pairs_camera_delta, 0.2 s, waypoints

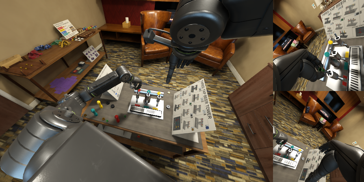R 127 -67 322, 0 64 77, 49 -67 56, 81, tips 13 -10 103, 18 89 104, 3 90 105, -11 90 102, -24 88 86. L 7 -22 678, 0 64 77, -79 47 -39, 9, tips 12 -26 105, 20 -48 106, 5 -49 106, -9 -36 47, -18 -35 43. Base. Camera 774, 0 -64 -77

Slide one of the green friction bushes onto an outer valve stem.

R: position x=-1 y=+0 z=+0 | L: position x=+3 y=+2 z=+1 grip=-9 thumb thumb_x=+1 thumb_y=-11 thumb_z=-3 index index_x=-1 index_y=+6 index_z=-2 middle middle_x=+0 middle_y=+4 middle_z=-2 ring ring_x=+0 ring_y=+0 ring_z=+0 little little_x=+0 little_y=+0 little_z=+0 | base forward=+0 left=+0 turn_left=+0.0
